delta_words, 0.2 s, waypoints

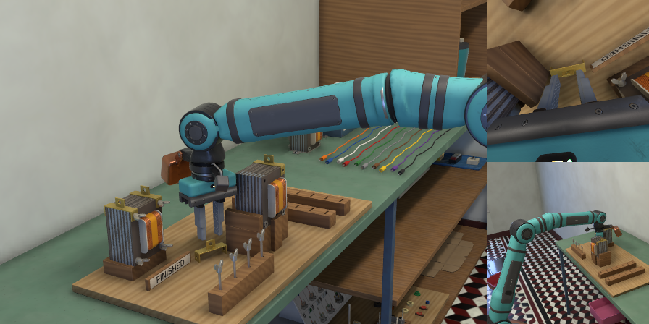R -85 576 1301, 0 100 0, -81 0 -58, 29. Base. Camera 653, -1 31 95, 100 3 0

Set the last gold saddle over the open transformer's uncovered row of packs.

R down 12 B500500500
